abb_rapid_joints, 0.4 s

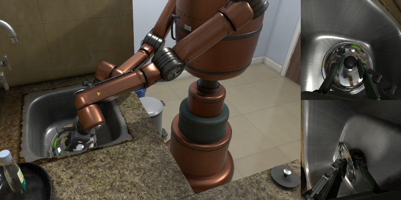R joints 38 -5 -35 62 5 -53 91, 717 98 779, 57 30 -76, -48 -63 -61, 31. L joints 56 2 41 37 14 -72 149, 778 192 770, 35 -52 -78, -29 -85 44, 46. Torso joints 455. Camera 739 1036 1540, -29 -76 -58, -94 35 1
T_ROB_R: MoveAbsJ [38.1,-5.1,-35.3,62.0,4.9,-53.2,91.5], vmax, fine, tool0;
T_ROB_R: g_MoveTo 31.4;
T_ROB_L: MoveAbsJ [56.0,1.9,40.6,37.1,14.0,-72.0,149.3], vmax, fine, tool0;
T_ROB_L: g_MoveTo 45.6;
Set_torso [454.6];

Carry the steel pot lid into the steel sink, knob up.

T_ROB_R: MoveAbsJ [31.6,-2.2,-35.2,77.9,3.7,-59.3,91.0], vmax, fine, tool0;
T_ROB_L: MoveAbsJ [51.8,-3.2,39.2,46.4,9.9,-70.9,148.4], vmax, fine, tool0;
T_ROB_L: g_MoveTo 37.0;
